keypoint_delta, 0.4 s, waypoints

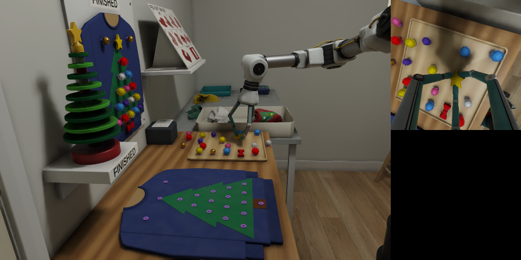R 169 420 1131, -19 98 7, 92 21 -33, 23, tips 0 -15 198, 14 6 198, -21 11 199. Base. Camera 1281, -2 32 95, 100 6 0

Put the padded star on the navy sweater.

R446464426514503495487497505t500506498i485501496m518490494 B500500500
